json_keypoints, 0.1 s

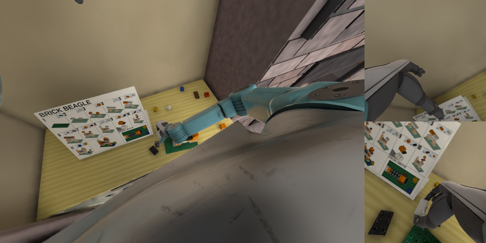R 383 -64 777, 4 27 -96, 99 -12 0, 27, tips 15 16 124, 17 72 125, 6 44 63. L 542 -31 1323, 0 0 -100, -100 0 0, 96, tips 15 12 123, 21 -106 124, 4 -106 125. Base. Camera 99 -34 1417, 40 -25 -88, -53 -85 0
{"right": {"points": [378.3, -96.6, 892.6, 359.1, -60.8, 777.2, 406.1, -66.6, 777.3], "thumb": [15.5, 15.8, 124.4], "index": [16.8, 72.0, 125.4], "middle": [6.3, 44.4, 62.9]}, "left": {"points": [541.8, -30.7, 1442.6, 483.8, -30.8, 1322.6, 599.8, -30.8, 1322.6], "thumb": [15.2, 12.0, 123.1], "index": [21.2, -105.7, 124.2], "middle": [4.1, -106.2, 125.3]}, "base": [0.0, 0.0, 0.000]}

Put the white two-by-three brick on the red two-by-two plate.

{"right": {"points": [389.4, -98.4, 895.9, 375.7, -78.6, 777.2, 407.8, -82.6, 777.3], "thumb": [17.4, 43.5, 118.3], "index": [19.0, 46.5, 117.2], "middle": [6.4, 44.4, 62.9]}, "left": {"points": [542.0, -30.5, 1442.5, 484.0, -30.7, 1322.6, 600.0, -30.7, 1322.5]}}
